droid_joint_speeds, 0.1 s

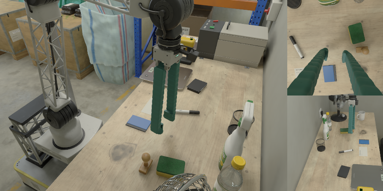R joints 6 8 88 2 83 7, 721 -57 119, 0 3 -100, -22 -98 -3, 58. Torso joints 127. Camera 889 -583 665, -34 71 -61, 90 43 0

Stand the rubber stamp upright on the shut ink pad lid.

[0.36, 0.04, -0.04, 0.00, 0.00, -0.36, 0.70, 0.000]
